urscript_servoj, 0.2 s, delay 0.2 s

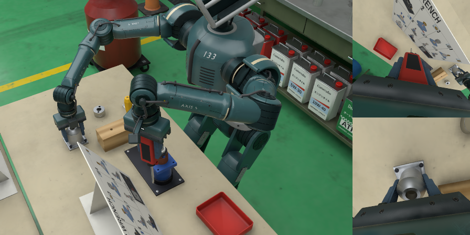R joints 90 29 -113 68 -81 69 -53, 565 -211 34, 0 -1 -100, -100 0 0, 58. L joints 127 45 -107 77 115 -106 61, 488 300 372, -3 -1 -100, 49 -87 0, 42. Torso joints 402. Base. Camera 808 954 1163, -39 -62 -68, -85 53 -1
servoj([1.5658, 0.5092, -1.9675, 1.1878, -1.4223, 1.2046, -0.9218]) # right
rq_move(121) # right
servoj([2.2215, 0.7895, -1.8703, 1.3502, 1.9987, -1.8541, 1.0651]) # left
rq_move(158) # left
set_torso([0.402])
set_base([0.000, 0.000, 0.0000])

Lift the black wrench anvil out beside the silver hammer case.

servoj([1.5650, 0.5089, -1.9672, 1.1868, -1.4225, 1.2044, -0.9227]) # right
rq_move(95) # right
servoj([2.2229, 0.7887, -1.8696, 1.3494, 1.9994, -1.8557, 1.0655]) # left
rq_move(193) # left
set_base([0.000, 0.000, -0.0001])
